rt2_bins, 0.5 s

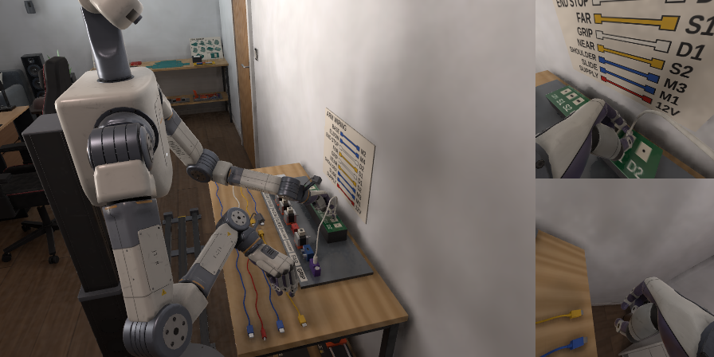R 377 -237 152, 10 -28 -95, 76 -59 26, 8, tips 15 30 124, 15 64 125, 6 43 74, -10 40 66, -21 39 60. L 667 142 88, 50 -38 -78, -61 -80 0, 0, tips 16 -38 123, 17 -58 125, 7 -45 63, -10 -43 56, -22 -41 51. Base. Camera 205 -879 850, 18 86 -48, 97 -23 -4

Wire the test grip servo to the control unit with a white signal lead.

0 128 128 128 128 128 128 233 128 128 128 128 128 128 128 128 128 128 128 128 128 128 128 128 128 131 128 128 128 255 128 128 128 128 128 128 128 128 128 128 128 128 128 128 128 128 128 128
